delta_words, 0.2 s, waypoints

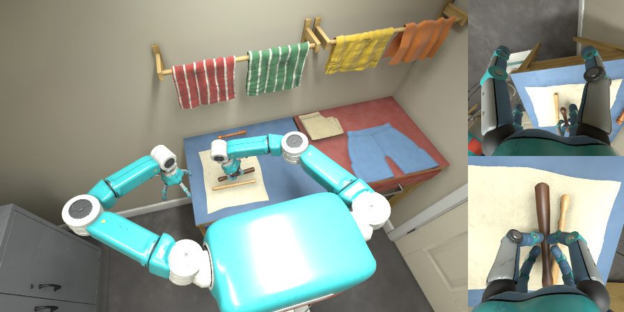R -32 1007 579, 30 95 7, -45 20 -87, 21, tips 0 -14 120, 10 0 119, 0 20 122, -22 0 122. L -279 929 478, 0 100 -1, -76 1 65, 126, tips 0 73 123, 73 0 123, 0 -73 123, -73 0 123. Base. Camera 1868, -4 83 56, 100 5 0

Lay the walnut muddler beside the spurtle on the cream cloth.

R left 11 down 6 near 2 tipaway 1 cw 4 tipright 1 close 15t500501499i499500499m500491496r510500496 L left 1 B500500500
